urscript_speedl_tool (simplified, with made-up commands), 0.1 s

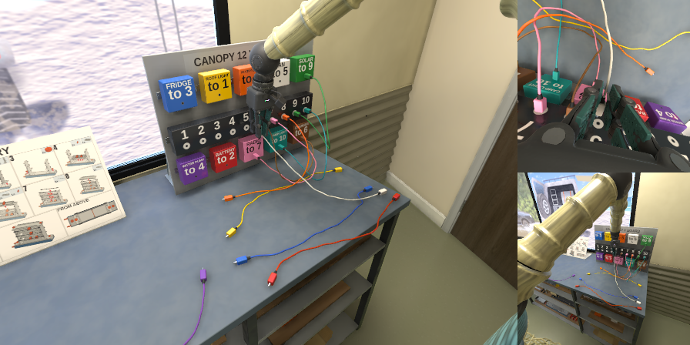R -8 379 838, -9 99 14, -82 0 -57, 14. Camera 1439, -1 55 84, 100 3 0

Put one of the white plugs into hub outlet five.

speedl(in_tool([-0.054, 0.014, 0.012, -0.01, -0.04, 0.01]), a=5)
rq_move(255)
